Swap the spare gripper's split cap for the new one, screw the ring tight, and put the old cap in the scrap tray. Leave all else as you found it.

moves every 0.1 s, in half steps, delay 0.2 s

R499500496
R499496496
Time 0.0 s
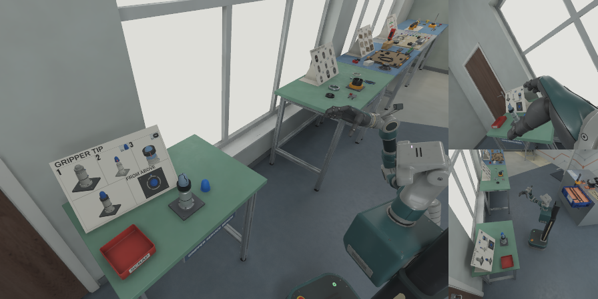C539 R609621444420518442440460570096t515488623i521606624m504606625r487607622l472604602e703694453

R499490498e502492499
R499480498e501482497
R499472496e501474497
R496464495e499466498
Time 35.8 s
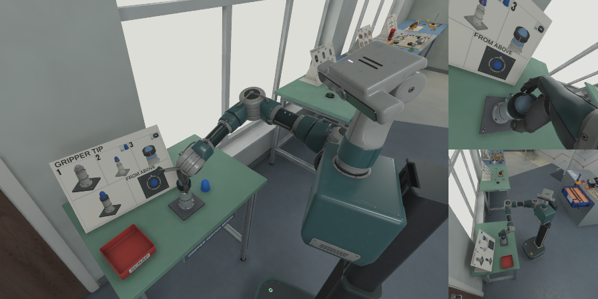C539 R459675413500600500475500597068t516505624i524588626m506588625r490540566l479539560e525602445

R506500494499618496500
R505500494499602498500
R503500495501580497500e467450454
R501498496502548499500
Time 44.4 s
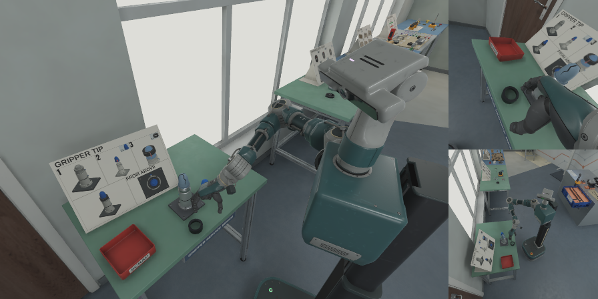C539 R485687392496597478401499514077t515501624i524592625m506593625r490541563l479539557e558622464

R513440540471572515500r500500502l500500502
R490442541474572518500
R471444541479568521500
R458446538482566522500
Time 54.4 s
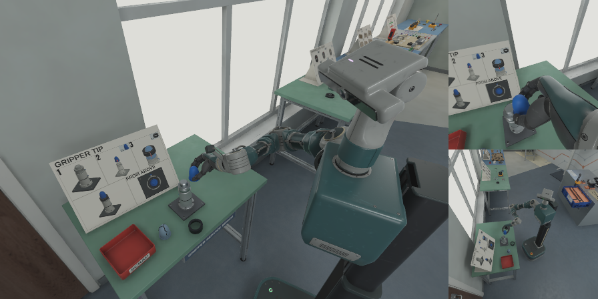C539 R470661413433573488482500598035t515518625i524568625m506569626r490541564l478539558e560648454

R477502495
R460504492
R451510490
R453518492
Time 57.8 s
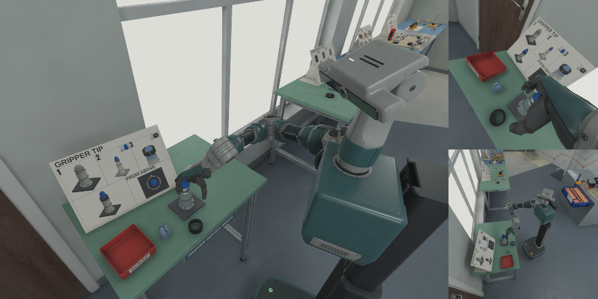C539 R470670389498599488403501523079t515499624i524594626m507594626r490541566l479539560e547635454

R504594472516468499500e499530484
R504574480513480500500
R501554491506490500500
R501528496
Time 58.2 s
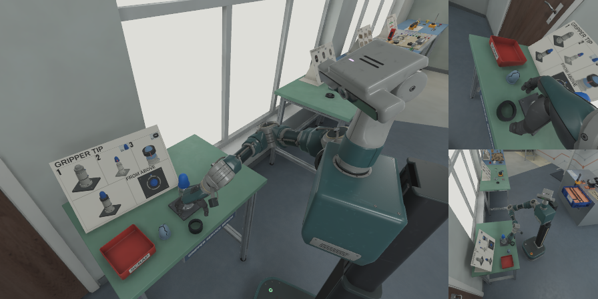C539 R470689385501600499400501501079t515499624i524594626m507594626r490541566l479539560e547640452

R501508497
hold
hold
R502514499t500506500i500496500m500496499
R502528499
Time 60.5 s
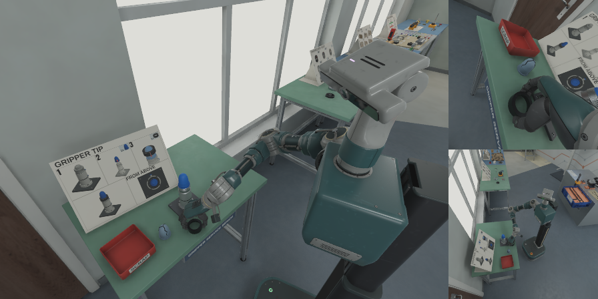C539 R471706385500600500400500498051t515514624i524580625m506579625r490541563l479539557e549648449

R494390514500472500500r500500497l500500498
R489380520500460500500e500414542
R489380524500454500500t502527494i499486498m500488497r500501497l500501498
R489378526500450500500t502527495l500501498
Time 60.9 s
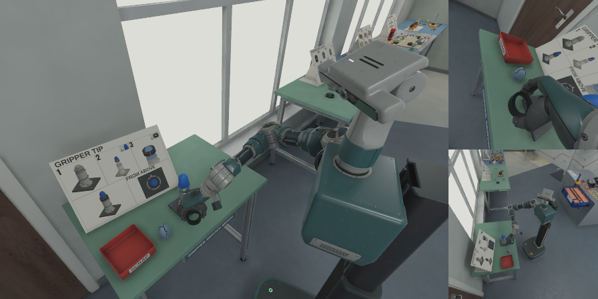C539 R470687387500600500401500484050t514514624i524580625m506579625r490540559l479539554e549635456

R490380528500448500500t502526495i499487498
R487384531499446498500r500501499l500501499
R484396534499440498500t502525495m500489497l500501499
R481430539500430500500
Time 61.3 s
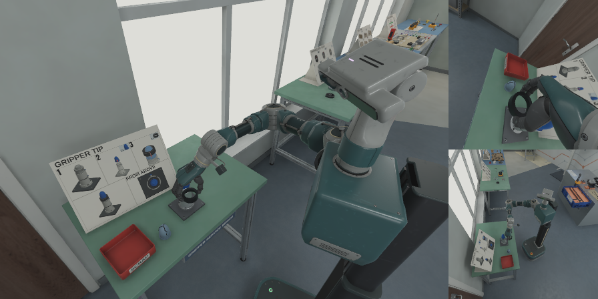C539 R467662394500600501414500450050t514514624i524580625m506579625r490541557l479540552e549619461

R480464544500420500500m500489498r499501499l500501499
R479496548500416500500
R479518548500416500500
R484530536500432500500r500501500
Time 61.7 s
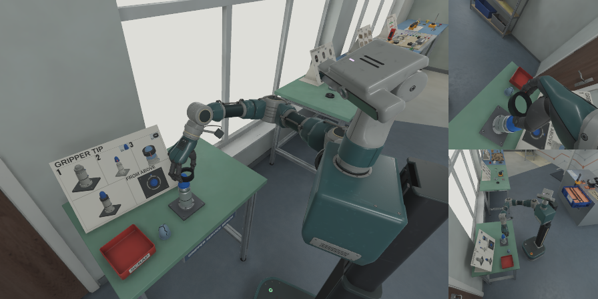C539 R463649404500600501452501413050t514514624i524580625m506579625r490542556l478542551e543616458

R490528522500456500500
R497518509500478500500t502524496i498488499
hold
hold
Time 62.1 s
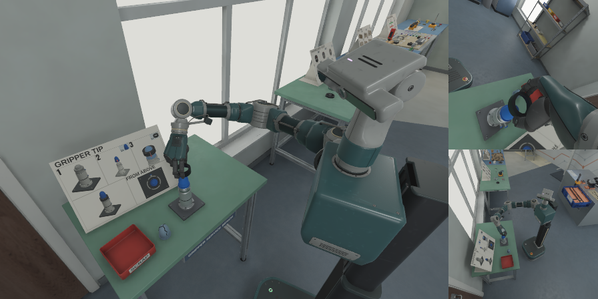C539 R460655411500600500490500400050t514514624i524580625m506579625r490543556l478542551e537618453

hold
R496522499502500499500
R492544502e498512494
R494558502
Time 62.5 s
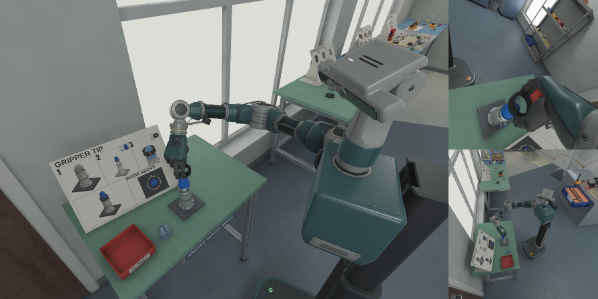C539 R460655411500600500494500400051t514514624i524580626m506579625r490543556l478542551e536619453

R497558499
R501552496
R501540497
R501532497
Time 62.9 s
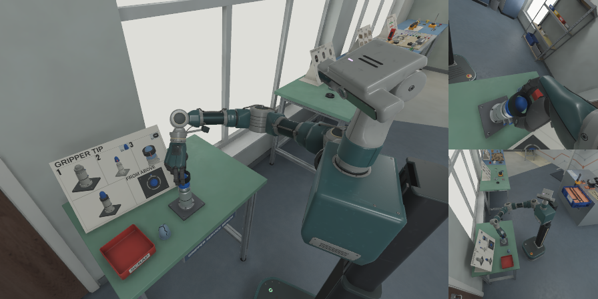C539 R458668412501600500494500400051t514514624i524580626m506579625r490543556l478542551e535624451

R501526497
R501516497
hold
hold
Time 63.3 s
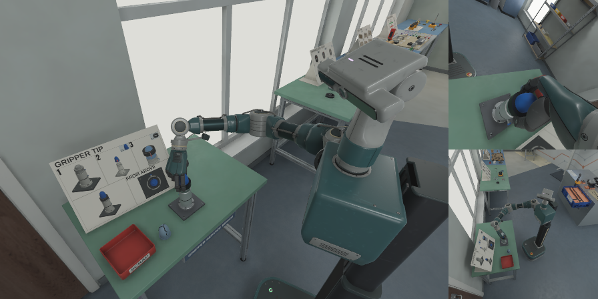C539 R458674412501600500494500400051t514514624i524580626m506579625r490543556l478542551e536627450

R504504499502530499500t502525495i498486498m500488497
R506504498502562499500e553502536
R508504498501582502500
R508504498500590500500
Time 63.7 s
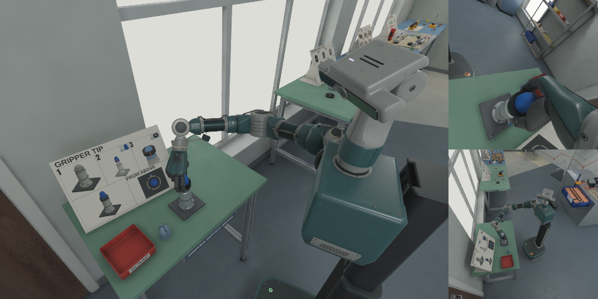C539 R458675412501600500486500401050t514514624i524580626m506579625r490543556l478542551e538627452

R508504498500592500500
R507504496500588500500
R509504495500584500500
R507504496500584500500
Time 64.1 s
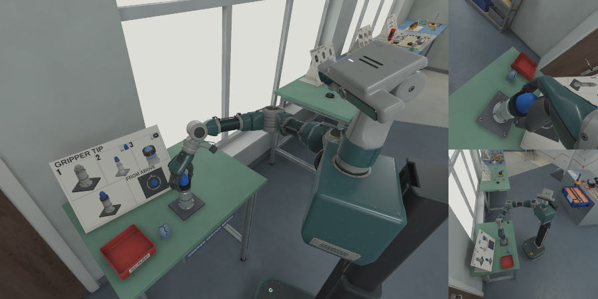C539 R459675412500600501425500434050t512514624i523580625m506580625r490543556l478542551e552626460

R507504496499586498500t506525496
R506504494499590498500
R506504494502600499500
R506504494502612499500
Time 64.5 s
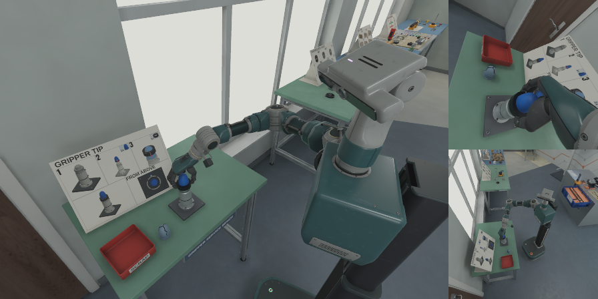C539 R459675412500600500400500491050t513515624i523581625m506580625r490543556l478542551e552627460

R505504494500618500500t504524495i498484498m500485497
R503504495499618498500
R501504496499618498500t503525495e417528423
R500506492501616497500e415482434
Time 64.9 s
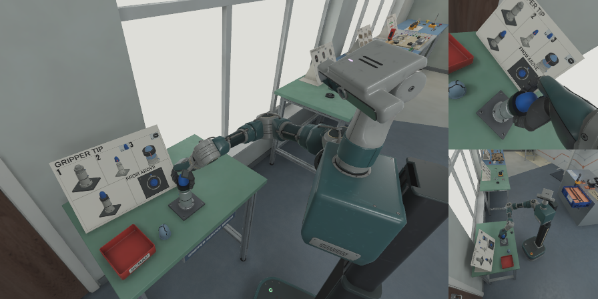C539 R459674412500600500425500566050t515515624i523581626m506580625r490543556l478542551e538635449

R500506492501610497500e414416453
R500504494501602497500e420388458
R501504496499604498500e435402453
R501502496499612498500e445426444
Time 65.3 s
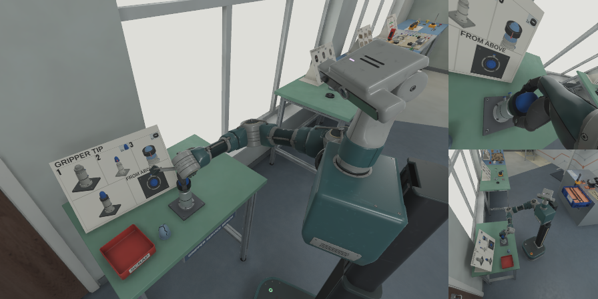C539 R459675412500600500498500600050t515515624i523581626m506580625r490543556l478542551e521621438

R501502497499604498500e456452447
R501502497500588500500e470474459
R501502497500558500500e483484474
R503502497500526500500
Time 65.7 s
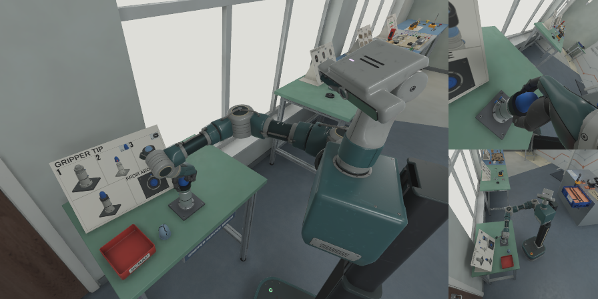C539 R459675412501600501561499579050t515515624i523581626m506580625r490543556l478542551e513611430

Rt501525495m500487497
hold
Rt501525495i499486498
Rt500512499i500493500m500494499
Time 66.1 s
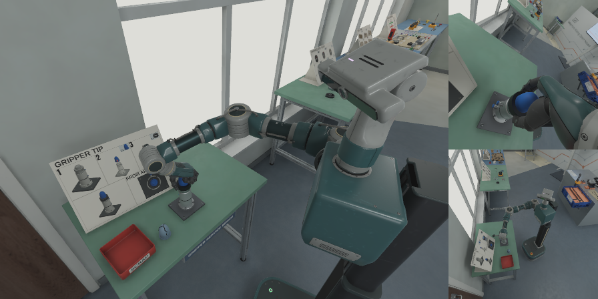C539 R459674412501600501579499561050t515514624i523580626m506579625r490543556l478542551e511609427

R501502497498498501500t501500500i500501500m500500501
Rt500499500m500501500e497492497
Rt500499500i499502500m500502500
R501500497500480500500t500499500i500502500m500502500
R504500499500450500500t500497500i500503500m500503500
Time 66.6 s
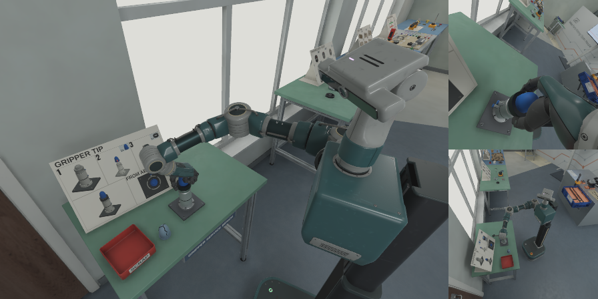C539 R459675412500600500579500561055t515512625i523582626m506581625r490543556l478542551e511607427

R504498501501422502500t500492500i500507500m500508500r500500503l500499501
R504498501501398502500t500494500i500505500m500506500r500498506l501498505e525464538
R503498501502384499500i500502500r500499504l500498504
R502498499502382499500r500498505l501498506e544460553
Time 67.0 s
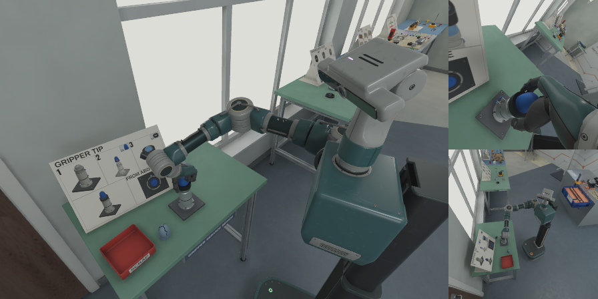C539 R459675412500600500536500593068t515506625i523589626m506588626r490542559l478541552e515603433

R501498497500382500500
R499498498500382500500r500498503l501500504e564470564
R499498498500382500500r500500502
R499498496500382500500r500500502l500500501e575480560
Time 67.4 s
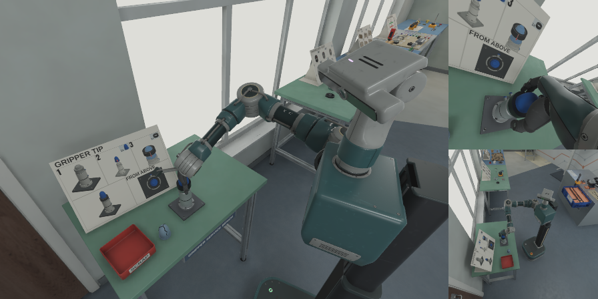C539 R459675413501600501450500587068t515505625i523589626m506589626r490540564l479539559e526595445

R498500494498386501500
R498498494499392503500e566488542
R499498496499404503500
R497496497498426501500
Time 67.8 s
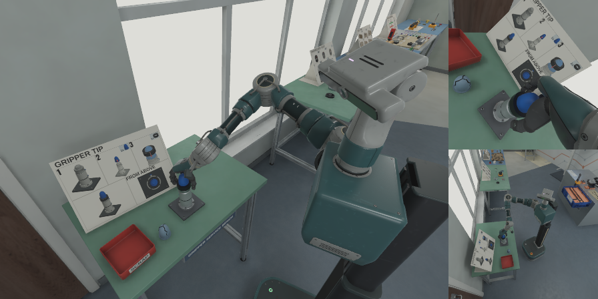C539 R459675412502600501404501529068t515505625i523589626m506589626r490540566l479539560e538592454

R495498497498444501500e508476500
R497498497498452501500
R497498497500454500500
R497498499501452502500e508534512
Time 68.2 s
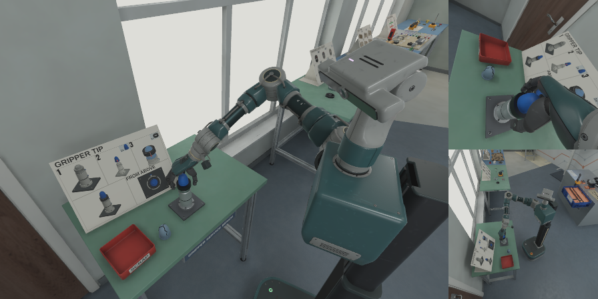C539 R459675412501600501403501476068t515505625i523589626m506589626r490540566l479539560e544588457

R499500498501450502500
R502502499500448500500
R501498497500446500500
R501498496500444500500
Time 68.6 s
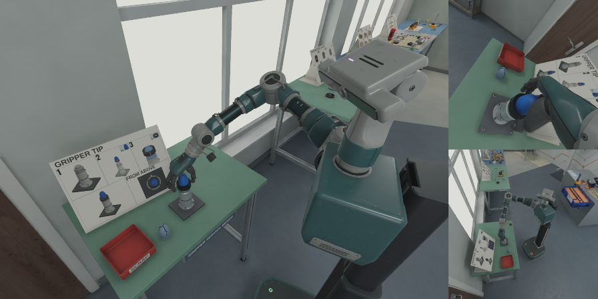C539 R458675412500600501420501439068t515505625i523589626m506589626r490540566l479539560e545595459

R501500496500430500500
R500500494500414500500e456548474
R500500494500402500500
R501498496503390501500e421526441
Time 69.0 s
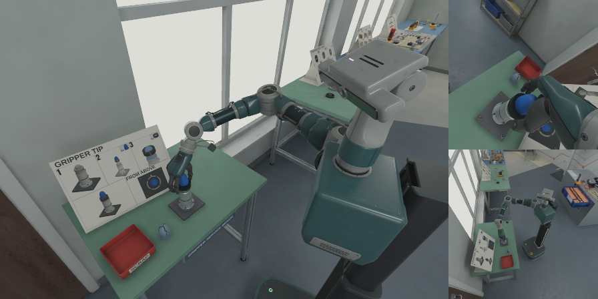C539 R458675411501600500461501408068t515505625i523589626m506589626r490540566l479539560e540607457

R503500495502382499500
R505500494502380499500e405510410
R507502496502380499500
R508500498503380501500e426492410
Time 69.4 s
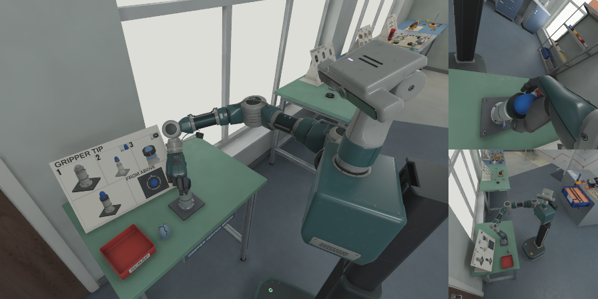C539 R458675411500600500543500410068t515505625i523589626m506589626r490540566l479539560e523611443

R506500498504388499500e443490417
R504496499504406499500
R504498499504434499500
R503500501504468501500
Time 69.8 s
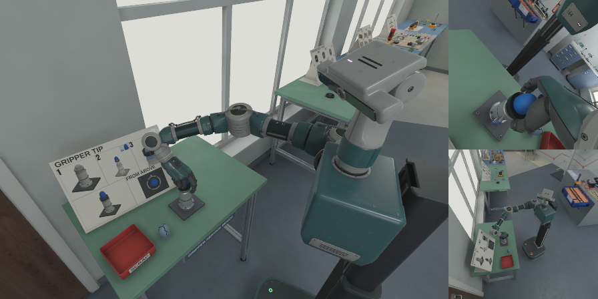C539 R459675410501600498595499468068t515505625i523589626m506589626r490540566l479539560e512610428

R502500499
hold
hold
R501498497t500504500i500496500m501495500
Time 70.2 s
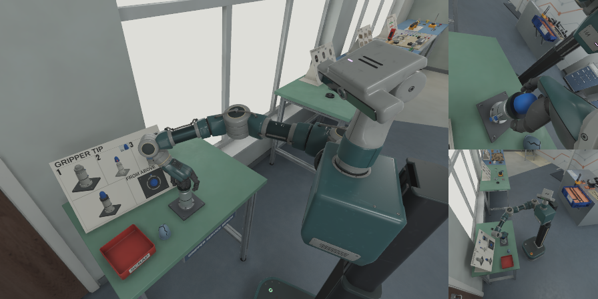C539 R459675411501600500598499482068t515505625i523589626m506589626r490540566l479539560e511609426

R502498499t500510500i500491500m501489500
Rt500511500i500490500m500488500
Rt500498500i500491500m500495500
Rm500496500
